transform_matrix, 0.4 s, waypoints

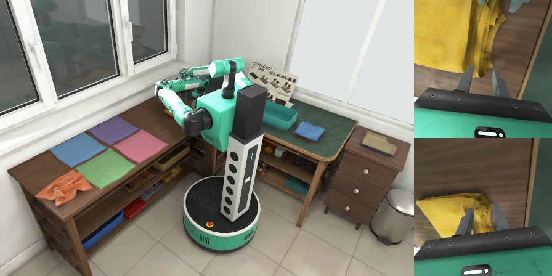R 632 -145 806, -16 19 -97, 13 -97 -21, 39. L 508 -161 805, 12 22 -97, 15 -97 -20, 39. Base. Camera -942 1167 1963, 56 -57 -60, -69 -73 5
right matrix: 0.979 0.129 -0.156 0.632 0.158 -0.969 0.188 -0.145 -0.127 -0.208 -0.970 0.806; gripper: 0.039
left matrix: 0.981 0.148 0.122 0.508 0.119 -0.969 0.217 -0.161 0.151 -0.199 -0.968 0.805; gripper: 0.039
base: 0.000 0.000 0.000

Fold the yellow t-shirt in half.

right matrix: 0.982 0.132 -0.133 0.632 0.131 -0.991 -0.014 -0.150 -0.134 -0.004 -0.991 0.819; gripper: 0.043
left matrix: 0.977 0.151 0.150 0.509 0.150 -0.988 0.023 -0.167 0.152 0.000 -0.988 0.818; gripper: 0.043
